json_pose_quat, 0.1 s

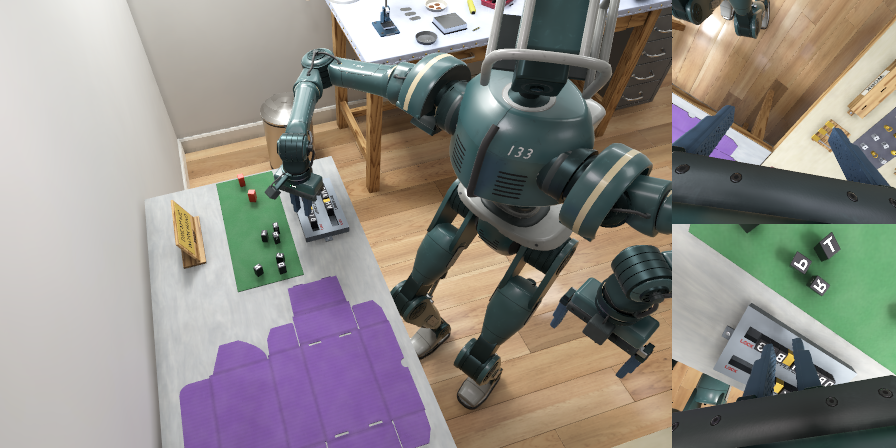R 364 -339 61, 0 0 -100, 38 -92 0, 21. L 292 356 241, 0 0 -100, 0 100 0, 110. Base. Camera 835 390 1031, -40 -50 -77, -75 66 -4
{"right": {"position": [0.364, -0.339, 0.061], "rotation": [0.000, 0.981, 0.194, -0.003], "gripper": 0.021}, "left": {"position": [0.292, 0.356, 0.241], "rotation": [0.000, -0.001, 1.000, 0.000], "gripper": 0.110}, "base": [0.000, 0.000, 0.000]}

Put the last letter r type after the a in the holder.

{"right": {"position": [0.397, -0.352, 0.061], "rotation": [0.001, 1.000, 0.012, 0.001]}, "left": {"position": [0.292, 0.356, 0.240]}}
